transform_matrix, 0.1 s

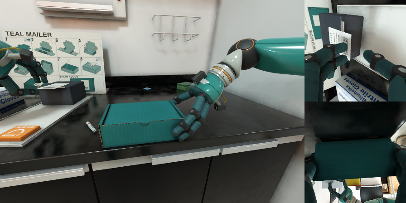R 486 -76 28, -9 73 -67, -99 -12 0, 111, tips 0 -67 147, 12 60 149, -12 64 148. L 595 332 99, 70 -2 -71, -71 1 -70, 26, tips 0 22 145, 12 -21 147, -12 -21 147. Base. Head -3 20. Camera 201 -5 182, 94 -5 -34, -6 -100 0
right matrix: 0.077 -0.993 -0.088 0.486 -0.669 -0.117 0.734 -0.076 -0.739 0.003 -0.674 0.028; gripper: 0.111; thumb: 0.000 -0.067 0.147; index: 0.012 0.060 0.149; middle: -0.012 0.064 0.148
left matrix: -0.020 -0.710 0.704 0.595 -1.000 0.012 -0.016 0.332 0.002 -0.704 -0.710 0.099; gripper: 0.026; thumb: 0.000 0.022 0.145; index: 0.012 -0.021 0.147; middle: -0.012 -0.021 0.147
base: 0.000 0.000 0.000
head: -0.058 0.351

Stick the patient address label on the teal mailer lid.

right matrix: 0.079 -0.993 -0.087 0.486 -0.672 -0.117 0.731 -0.076 -0.736 0.001 -0.677 0.028; gripper: 0.097; thumb: 0.000 -0.046 0.151; index: 0.012 0.034 0.151; middle: -0.012 0.050 0.151
left matrix: -0.019 -0.710 0.704 0.599 -1.000 0.012 -0.015 0.332 0.003 -0.704 -0.710 0.097; thumb: 0.000 0.021 0.146; index: 0.012 -0.021 0.146; middle: -0.012 -0.020 0.147
